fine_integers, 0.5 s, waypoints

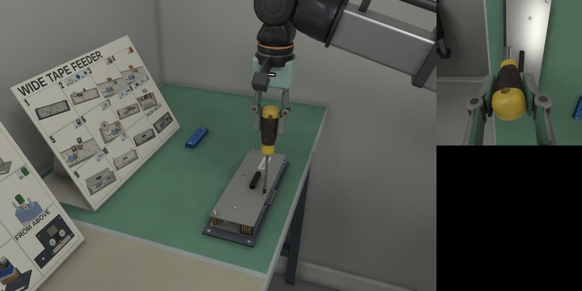R 731 -16 206, 0 0 -100, 100 4 0, 32. Base. Camera 578 673 561, 30 -81 -50, -94 -35 0
73076,-1647,20618,21726,22684,53,3224,0,0,0

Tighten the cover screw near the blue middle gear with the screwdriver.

73216,-1683,20310,30809,6138,-68,0,0,-1,0
